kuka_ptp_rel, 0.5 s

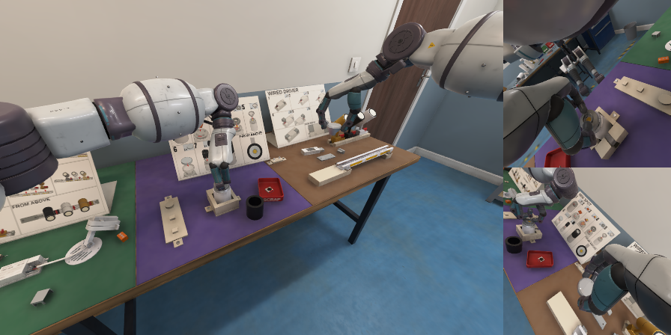R joints 155 64 -112 87 -63 62 154, 801 -403 1035, 0 -1 -100, 72 70 -1, 41, tips 21 27 153, 33 88 154, 9 88 154. L joints 130 17 -95 74 127 -108 -122, 723 -7 896, 0 -3 -100, 100 -4 0, 10, tips 25 -36 134, 26 -77 135, 9 -56 79. Torso joints 292. Base. Camera 262 -16 1260, 82 -15 -56, -18 -98 0

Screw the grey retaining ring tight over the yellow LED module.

R: PTP_REL {A1 0.01, A2 -0.08, A3 0.00, A4 -0.03, A5 -0.01, A6 0.01, A7 0.04}
R: GRIP(26.7)
L: PTP_REL {A1 6.82, A2 -4.52, A3 -9.37, A4 5.63, A5 -10.86, A6 -5.31, A7 -36.95}
L: GRIP(0.0)
